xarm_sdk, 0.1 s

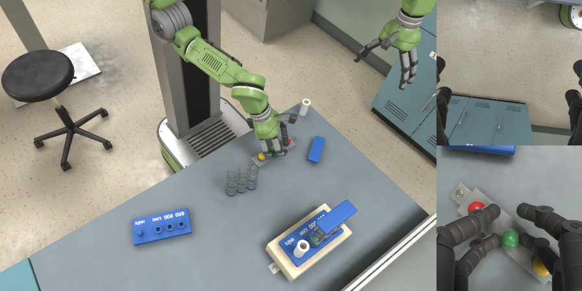R 529 -84 37, 35 28 -89, 63 -78 0, 16, tips 18 -16 147, 18 16 147, -18 17 147, -18 -18 147. L 574 240 205, 3 -2 -100, -100 -7 -3, 126, tips 18 74 147, 18 -74 147, -18 -74 147, -18 74 147. Camera 863 -557 867, -45 33 -83, 59 81 0
right.set_servo_cartesian([528.9, -84.4, 36.7, 179.9, -26.7, 39.2])
right.set_gripper_position(106)
right.move_thumb(18.4, -16.1, 146.7)
right.move_index(18.4, 15.7, 146.8)
right.move_middle(-18.4, 17.4, 147.5)
right.move_ring(-18.4, -17.6, 147.5)
left.set_servo_cartesian([573.5, 239.7, 205.5, -178.4, -1.5, -86.3])
left.set_gripper_position(850)
left.move_thumb(18.4, 74.0, 146.6)
left.move_index(18.4, -74.1, 146.5)
left.move_middle(-18.4, -74.1, 146.5)
left.move_ring(-18.4, 74.1, 146.5)

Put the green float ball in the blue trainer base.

right.set_servo_cartesian([520.7, -93.5, 58.0, 180.0, -27.1, 38.1])
right.set_gripper_position(105)
right.move_thumb(18.4, -16.4, 146.8)
right.move_index(18.4, 15.7, 147.2)
right.move_middle(-18.4, 13.9, 146.6)
right.move_ring(-18.4, -14.4, 146.2)
left.set_servo_cartesian([573.4, 239.7, 205.6, -178.4, -1.5, -86.3])
